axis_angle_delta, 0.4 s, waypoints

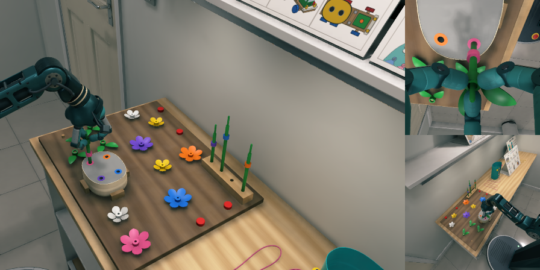R 375 -9 954, 0 15 -99, -94 35 6, 13, tips 0 -14 136, 13 8 136, -13 7 135. Base. Camera 119 -850 1634, 49 62 -61, 82 -58 7

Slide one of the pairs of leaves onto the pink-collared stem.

position: 0.0 0.0 -1.1; rotation: -0.26 0.40 -0.88 0.8; gripper: 0.0; thumb: 0.0 0.6 -0.3; index: -1.0 -0.4 -0.7; middle: 0.9 -0.5 -0.6
base: 0.0 0.0 0.0
